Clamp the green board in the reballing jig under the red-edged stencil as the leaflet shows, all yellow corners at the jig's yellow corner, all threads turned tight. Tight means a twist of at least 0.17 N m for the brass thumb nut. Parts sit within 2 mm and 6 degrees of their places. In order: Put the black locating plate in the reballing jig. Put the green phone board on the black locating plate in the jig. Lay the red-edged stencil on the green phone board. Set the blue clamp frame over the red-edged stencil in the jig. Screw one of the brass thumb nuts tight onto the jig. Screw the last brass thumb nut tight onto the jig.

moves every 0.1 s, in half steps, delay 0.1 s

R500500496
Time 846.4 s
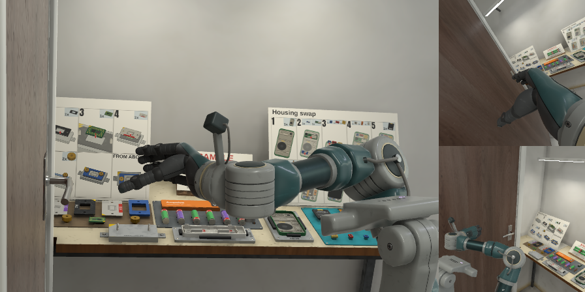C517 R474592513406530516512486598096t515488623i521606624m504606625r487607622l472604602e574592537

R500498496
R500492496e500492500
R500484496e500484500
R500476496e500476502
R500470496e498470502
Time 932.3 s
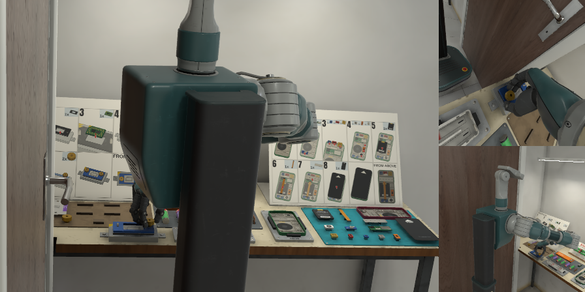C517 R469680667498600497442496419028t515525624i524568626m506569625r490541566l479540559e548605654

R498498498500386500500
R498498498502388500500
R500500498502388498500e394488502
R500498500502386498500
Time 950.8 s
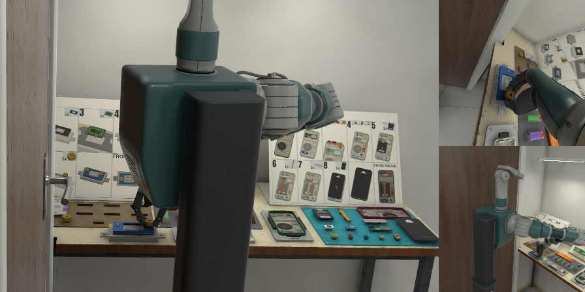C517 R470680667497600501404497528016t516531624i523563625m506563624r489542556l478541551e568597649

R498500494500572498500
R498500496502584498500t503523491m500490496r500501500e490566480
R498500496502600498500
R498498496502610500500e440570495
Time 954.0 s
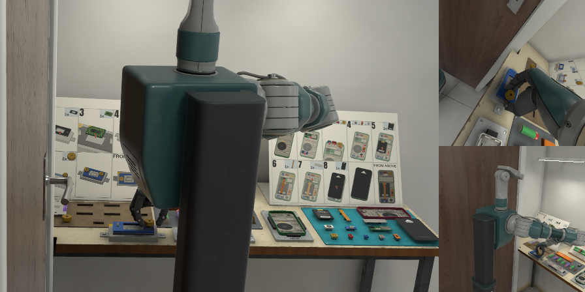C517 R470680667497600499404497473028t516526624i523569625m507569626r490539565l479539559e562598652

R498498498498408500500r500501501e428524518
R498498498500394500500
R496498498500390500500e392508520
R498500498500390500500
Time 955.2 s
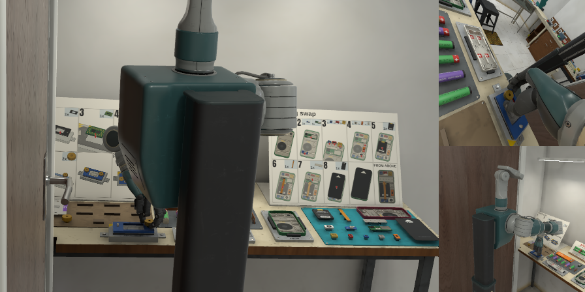C517 R469680666502600496579496438028t516526624i523569625m507569626r490540566l479539560e513598656

hold
R498498498
hold
hold
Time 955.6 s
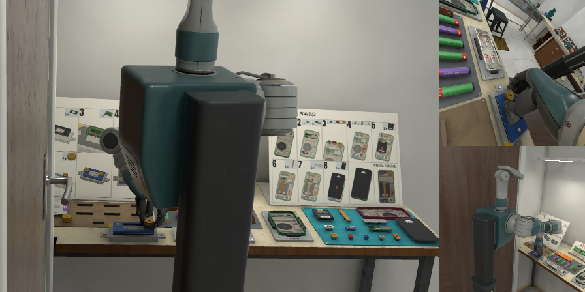C517 R469680667503600497580496440028t516526624i523569625m507569626r490540566l479539560e513598656

hold
R498500498
hold
hold
hold
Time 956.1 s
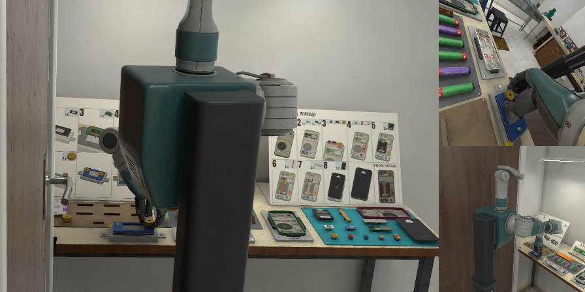C517 R469680667503600497580496440028t516526624i523569625m507569626r490540566l479539560e513598656

R500498498t499504500i500496500m500494500
hold
Rt500504500i500496500m500494500
Rt500504500i500496500m500499499
R500498498502502500500t500499500i500496500
R498500498502510500500t500504499i500499500m500496499
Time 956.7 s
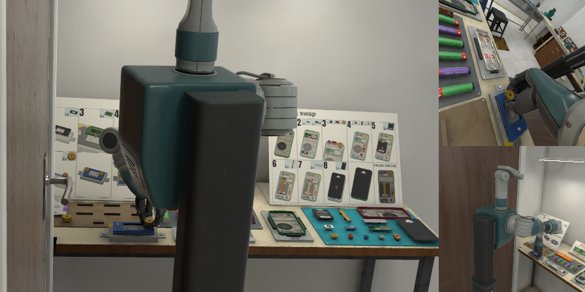C517 R469680667503600498580496440021t515529625i524564626m507564626r490540566l479539560e513598656

R498500498500544500500t501513496i499495498m499491497r500500498l500500498
R500500498500584500500r500500497e530512503
R502500498500604500500t502514496i499492498m499492497l501500497
R502498496500606500500t502516495i499492498m500492497r500500497
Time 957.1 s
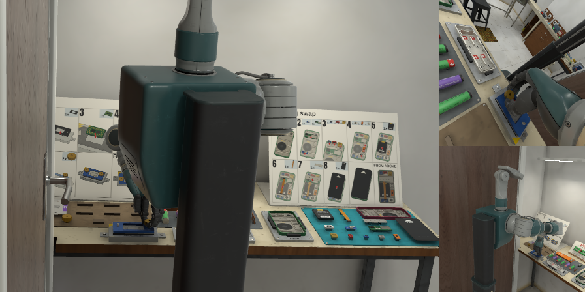C517 R469680667502600497548496412017t514531624i524564625m506562625r490540564l479539558e520601656

R502498496500606500500t503518494i499491497m500491496r500500497l501500497e586512502
R500500496502606500500t503521493i498490497m500490496
R500500496502606500500t504522492r500500497l500500498e602502494
R502500494500608502500i498490497l500500498
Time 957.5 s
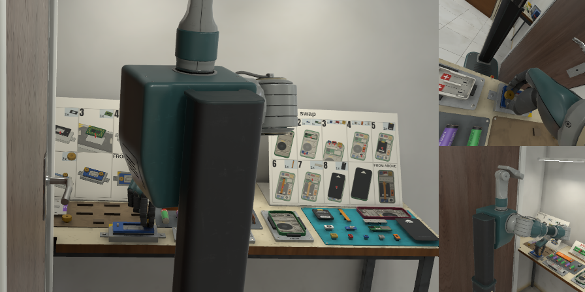C517 R469680667500600497471497404017t514531624i524563625m506562625r490540561l479539555e540602656

R500500494500608502500r500501497l500500498e606494482
R500500494500604500500
R500500494500592500500i498490496r500501498l500501498
R500500494502578500500e548466491
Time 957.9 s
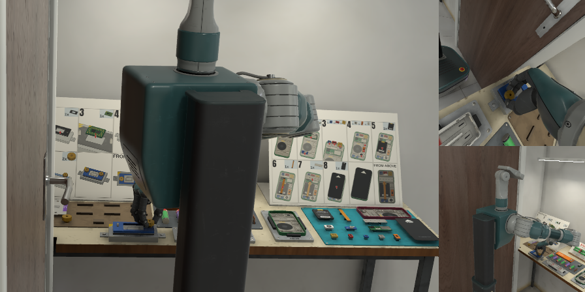C517 R469680668498600498412497452016t514531624i524563625m506562625r490541558l479539553e560599652

R500500494502570500500
R498500494502558500500r499501499l500501499e510452506
R500500494502546500500
R498500494500540500500e504480502
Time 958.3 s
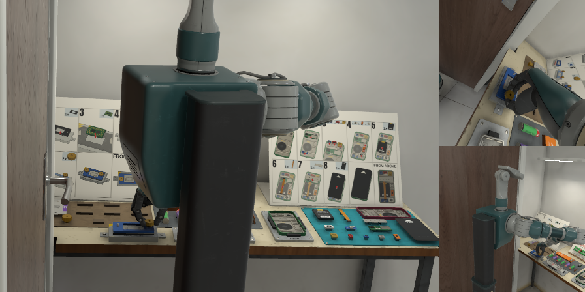C517 R469680668497600500400497498016t514531624i523563625m506562625r490541556l478541551e562589653

R498500492498538500500t503518494i499491498m500491497r500502499l500501500
R498500492500538500500t503516495i499493498m500493497
R498500492500548500500t504518494i499492497m500491496
R498500492500562500500t505521493i498491497m499490496
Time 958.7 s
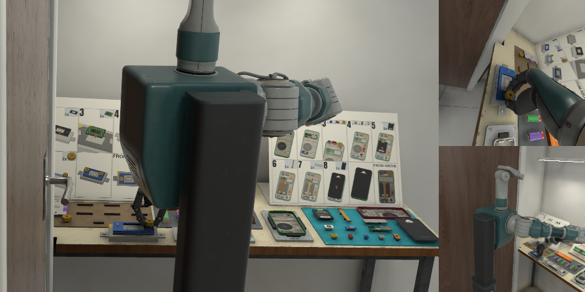C517 R469680667497600501404497526017t513531624i524563625m506562625r490543556l478542551e567595650

R498500494500572498500t506522492i498490497m499489495
R498500494502586498500
R496500496502598498500e468572487
R496500496502598500500
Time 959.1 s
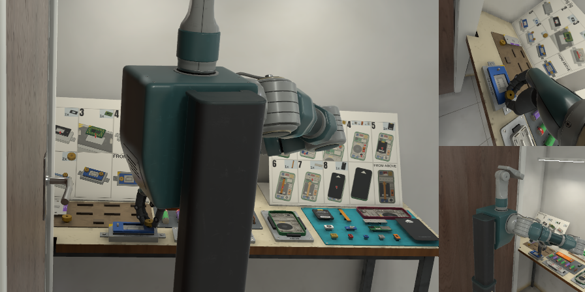C517 R470680667498600502434497575016t514531624i523563625m506562625r490543555l478542551e566611645

R496500498502590500500
R498500498502584498500e432548500
R498500498500582498500
R498500500500582498500
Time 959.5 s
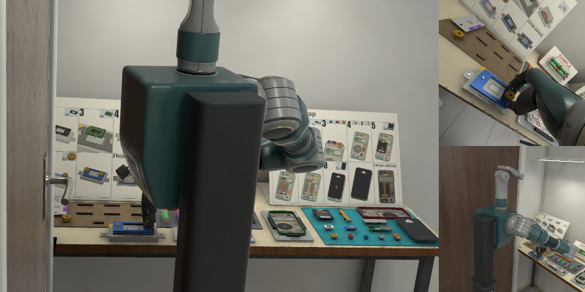C517 R469680667499600504493496600016t513531624i523562625m506562625r490543555l478542551e553622645

R498498498500582496500e424540492
R500498498500560496500t509523492m500489496
hold
R502498496500508498500
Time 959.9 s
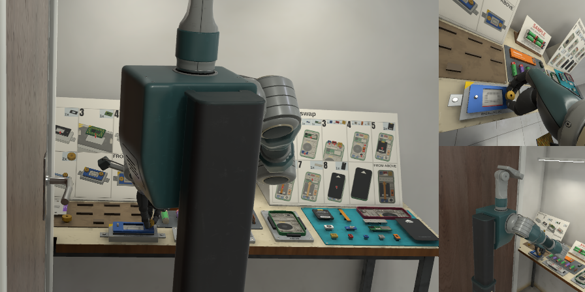C517 R469680667501600504539496592016t511531623i523561625m506563625r490543555l478542551e542628643

hold
Rt510520493i499492497m499489495
Rt504509498i499497499m500495498
R500500498500500500500t499500500i499500500m500501500
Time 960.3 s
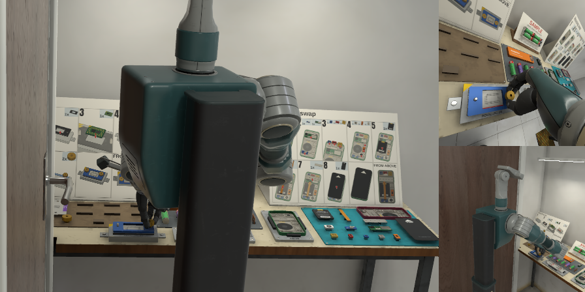C517 R469680667501600504540496591017t512531624i524561625m506563626r490543555l478542551e541628643

Rt499499500i499501500
R502500498500498500500t500499500i500502500m500502500
R502500498498468500500t501498500i500502500m500502500
R500500496498426500500t501497500i500504500m500504500e566460512
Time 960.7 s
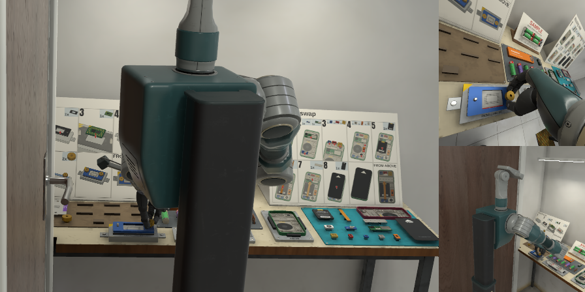C517 R469681667501600503537496593021t510528624i523564625m506565626r490543555l478542551e544627643

R500498496500402500500t503494500i500506500m500505500r500498504l501498503
R500498496500394500500t503496500l500499503
R500500496498392502500r500498507l500499504e586434502
R500500496498392502500t502500500r500500504
